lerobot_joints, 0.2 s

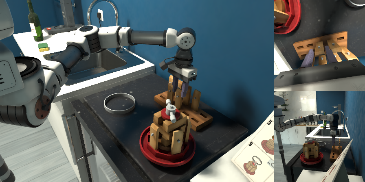R joints -36 99 87 92 81 92 -49, 777 -96 112, 0 0 -100, 13 99 0, 40. Torso joints 656. Base. Camera 175 -510 568, 56 63 -54, 75 -67 0
{"j1.pos": -36.3, "j2.pos": 99.0, "j3.pos": 87.3, "j4.pos": 91.8, "j5.pos": 80.8, "j6.pos": 92.4, "j7.pos": -48.5, "grip.pos": 36, "t1.pos": 656.4, "forward.pos": 0.0, "left.pos": 0.0, "turn_left.pos": 0.0}

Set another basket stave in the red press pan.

{"j1.pos": -36.3, "j2.pos": 99.0, "j3.pos": 87.3, "j4.pos": 91.8, "j5.pos": 80.8, "j6.pos": 92.4, "j7.pos": -48.5, "grip.pos": 16, "t1.pos": 656.4, "forward.pos": 0.0, "left.pos": -0.1, "turn_left.pos": 0.0}
